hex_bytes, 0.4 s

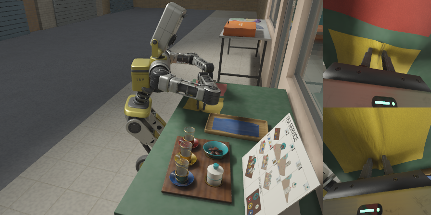R 255 742 1456, 0 100 0, 94 0 -33, 28. L 317 742 1635, 0 100 0, 94 0 -33, 28. Base. Camera 755, 0 45 89, 100 0 0

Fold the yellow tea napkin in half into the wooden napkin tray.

80580381B800800800BDF7FC7FD821800800800BF6800800800
